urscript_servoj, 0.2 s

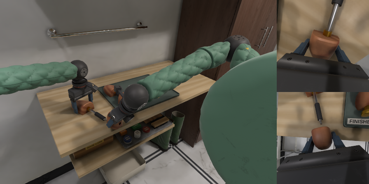R joints 107 31 -104 133 -116 69 83, 602 51 51, 47 24 -85, 45 -90 -1, 56. L joints 106 38 -110 99 100 -78 87, 806 156 14, 1 0 -100, -48 88 0, 83. Torso joints 462. Base. Camera 58 207 546, 77 -37 -52, -41 -91 4
servoj([1.8611, 0.5342, -1.8084, 2.3132, -2.0237, 1.2129, 1.4468]) # right
rq_move(124) # right
servoj([1.8553, 0.6675, -1.9237, 1.7360, 1.7467, -1.3586, 1.5159]) # left
rq_move(63) # left
set_torso([0.462])
set_base([0.000, 0.000, 0.0000])

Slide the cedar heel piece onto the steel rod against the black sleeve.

servoj([1.8332, 0.5264, -1.8302, 2.3042, -2.0694, 1.2030, 1.4574]) # right
rq_move(139) # right
servoj([1.8546, 0.6683, -1.9233, 1.7362, 1.7471, -1.3572, 1.5150]) # left
rq_move(85) # left
set_base([0.000, 0.000, 0.0002])
